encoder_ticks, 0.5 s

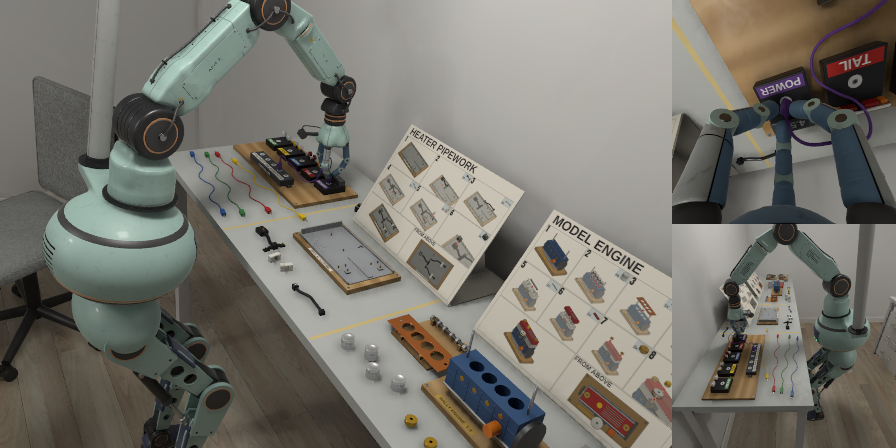R joints -11 35 93 -2 44 -28, 508 102 70, -1 0 -100, 75 66 -1, 15, tips 0 -15 147, 13 8 146, -13 7 147. Torso joints 258. Base. Camera -364 -1293 807, 48 73 -48, 86 -50 9
1924,2443,3111,2021,2543,1724,15,0,-15,147,13,8,146,-13,7,147,258,0,0,2048

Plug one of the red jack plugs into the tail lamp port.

1924,2416,3108,2022,2573,1723,26,0,-21,147,19,11,146,-18,11,147,258,0,0,2048
